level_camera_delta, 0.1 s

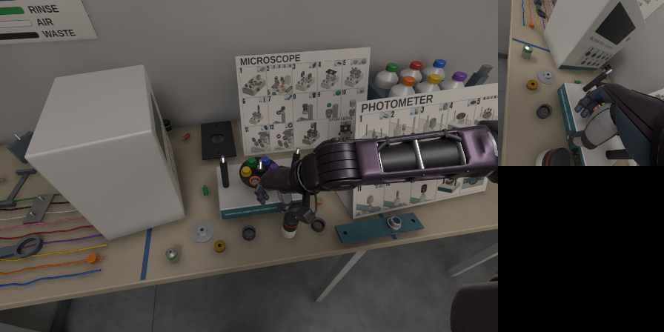R 51 441 287, 1 100 0, -79 1 61, 30, tips 12 18 104, 20 61 105, 5 61 105, -9 34 55, -18 33 50. Base. Head -12 48. Camera 563, 0 74 67, 100 0 0

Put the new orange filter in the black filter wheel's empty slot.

R464493488500484501501t500499500i500499500m500500500r500500499l500500500 B500500500
